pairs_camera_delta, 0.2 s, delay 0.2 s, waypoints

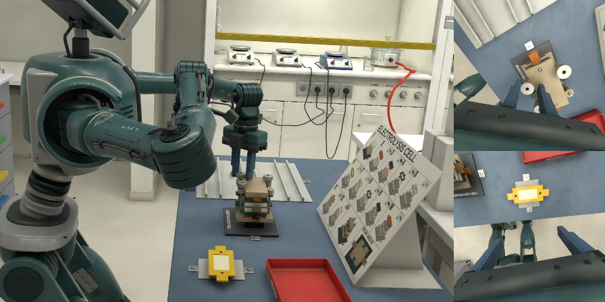R -83 51 1213, -6 96 28, 16 29 -94, 110. L 40 59 1518, -6 95 29, 79 22 -57, 33. Base. Camera 619, 5 -96 -29

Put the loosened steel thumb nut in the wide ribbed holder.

R: position x=+0 y=+0 z=+0 rotation rx=+0.3 ry=+0.1 rz=-0.4 | L: position x=+0 y=+0 z=+0 rotation rx=+0.0 ry=-0.2 rz=-0.1 grip=-1 | base forward=+0 left=+0 turn_left=+0.0
